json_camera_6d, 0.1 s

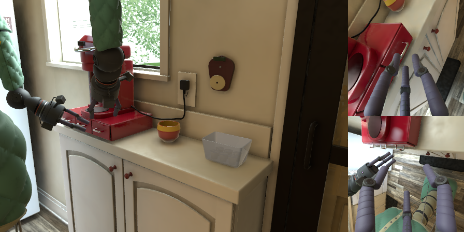R -236 -21 910, -28 54 80, 94 32 11, 74. L -346 41 1055, 86 42 28, 11 38 -92, 27. Camera 381, 1 -97 -26
{"right": {"position": [-0.236, -0.021, 0.910], "rotation": [0.194, -0.779, 0.596, 0.941, 0.319, 0.110], "gripper": 0.074}, "left": {"position": [-0.346, 0.041, 1.055], "rotation": [0.495, -0.823, -0.277, 0.114, 0.378, -0.919], "gripper": 0.027}}

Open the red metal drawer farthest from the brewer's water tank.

{"right": {"position": [-0.241, -0.017, 0.921], "rotation": [0.202, -0.764, 0.613, 0.938, 0.331, 0.103], "gripper": 0.074}, "left": {"position": [-0.346, 0.040, 1.055], "rotation": [0.495, -0.823, -0.279, 0.115, 0.380, -0.918], "gripper": 0.027}}
